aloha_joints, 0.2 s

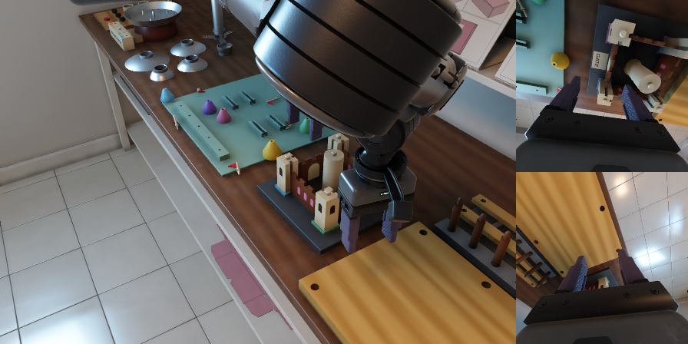R joints 71 72 -107 122 -62 -23 39, 300 -340 221, 0 0 -100, -99 -11 0, 57. L joints 71 20 -117 107 -62 -26 17, 305 78 162, 0 0 -100, 37 -93 0, 76. Torso joints 707. Base. Camera 67 -816 748, 11 78 -61, 98 -17 -4
[1.245, 0.347, -2.038, 1.870, -1.091, -0.462, 0.290, 0.80, 1.239, 1.250, -1.873, 2.136, -1.078, -0.407, 0.688, 0.61, 0.707, 0.000, 0.000, 0.000]

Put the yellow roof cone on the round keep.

[1.228, 0.484, -2.121, 1.953, -0.987, -0.540, 0.199, 0.80, 1.239, 1.250, -1.873, 2.136, -1.079, -0.408, 0.689, 0.61, 0.707, 0.000, 0.000, 0.000]
